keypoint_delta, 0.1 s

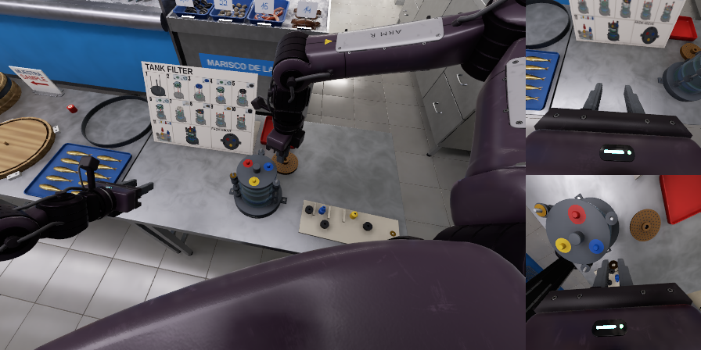R 58 503 373, 0 100 0, 54 0 84, 16. L -335 526 290, 14 70 70, 98 0 -19, 40. Base. Head -17 58. Camera 713, 0 85 52, 100 0 0

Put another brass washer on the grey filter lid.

R462490525505499507493499497 L500500500 B500500500
